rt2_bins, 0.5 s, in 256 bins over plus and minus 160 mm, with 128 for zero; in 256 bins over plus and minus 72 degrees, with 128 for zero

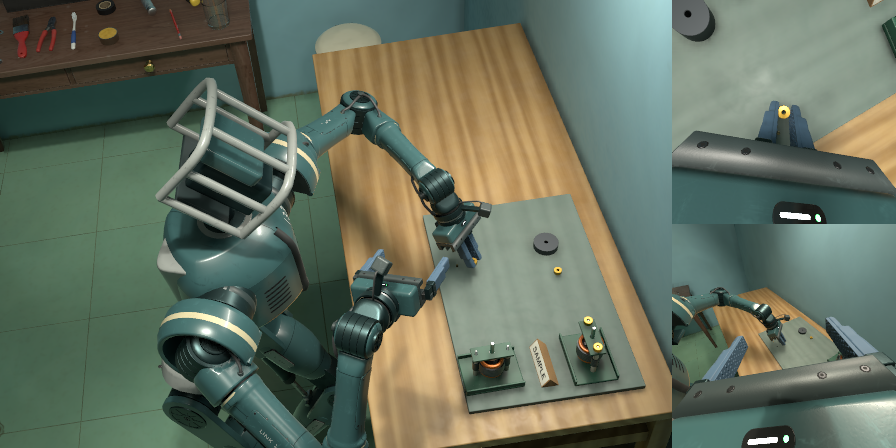R 384 -49 432, 22 94 -25, 96 -17 21, 110. L 453 270 61, 40 -16 -90, -38 -93 -1, 16. Base. Camera 596 -992 1635, -22 63 -75, 97 23 -10

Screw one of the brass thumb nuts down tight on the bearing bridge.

0 128 128 128 128 128 128 0 141 46 152 128 128 95 232 128 128 128
